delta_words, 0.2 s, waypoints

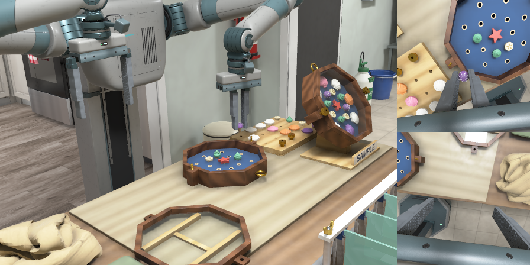R -240 300 1040, 0 100 0, -70 0 -72, 128. L 104 456 1309, 0 100 1, -92 0 -40, 21. Base. Camera 566, -2 34 94, 100 5 0

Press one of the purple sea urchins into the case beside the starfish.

R up 1 away 1 tipaway 0 L left 8 down 4 near 70 tipnear 1 close 10 B500500500
